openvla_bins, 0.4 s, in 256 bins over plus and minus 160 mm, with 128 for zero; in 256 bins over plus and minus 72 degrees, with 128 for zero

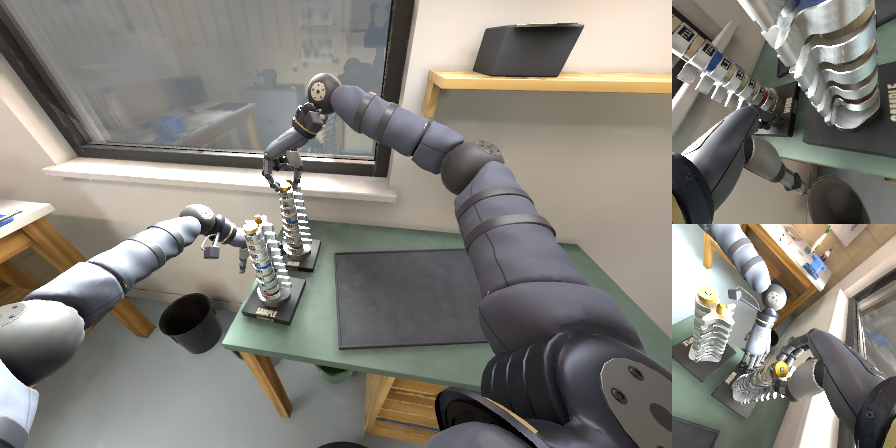R -125 -99 561, 0 78 63, -100 1 -1, 25, tips 14 28 124, 24 68 125, 7 68 125, -10 40 62, -21 40 56. L -222 118 676, 2 77 64, -91 29 -31, 96, tips 15 12 123, 21 -104 125, 4 -106 125, -12 -107 122, -28 -104 102. Base. Head -29 39. Camera 550, 0 -78 -63

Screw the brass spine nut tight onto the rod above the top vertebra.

128 128 128 128 92 99 19 129 131 128 127 124 128 128 124 128 128 128 131 128 127 131 128 128 128 128 128 128 255 128 128 128 128 128 128 128 128 128 128 128 128 128 128 128 128 128 128 128 128
